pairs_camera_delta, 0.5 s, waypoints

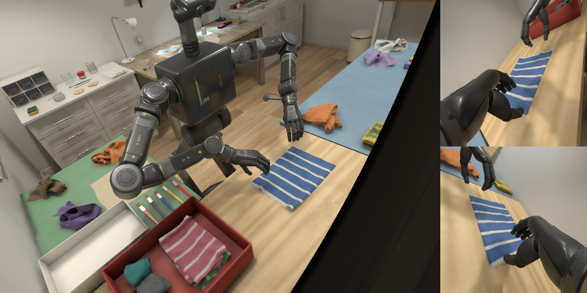R 148 93 1006, 47 69 56, 88 -34 -32, 51, tips 15 14 125, 21 80 126, 4 80 126, -13 80 122, -28 82 110. L 313 -45 1135, 15 92 35, 10 -37 92, 51, tips 15 -14 124, 21 -80 125, 4 -80 125, -13 -80 122, -27 -83 109. Base. Camera 1619, -17 -75 -64

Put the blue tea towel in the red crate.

R: position x=+142 y=+15 z=-50 rotation rx=-7.9 ry=-29.5 rz=-9.0 grip=+1 thumb thumb_x=+0 thumb_y=-1 thumb_z=+0 index index_x=+0 index_y=+1 index_z=+0 middle middle_x=+0 middle_y=+1 middle_z=+0 ring ring_x=+0 ring_y=+1 ring_z=+0 little little_x=+0 little_y=+1 little_z=+0 | L: position x=-46 y=+58 z=-43 rotation rx=+15.5 ry=+24.8 rz=+16.1 grip=+1 thumb thumb_x=+0 thumb_y=+1 thumb_z=+0 index index_x=+0 index_y=-1 index_z=+0 middle middle_x=+0 middle_y=-1 middle_z=+0 ring ring_x=+0 ring_y=-1 ring_z=+0 little little_x=+0 little_y=+0 little_z=+0 | base forward=+0 left=+0 turn_left=+0.0
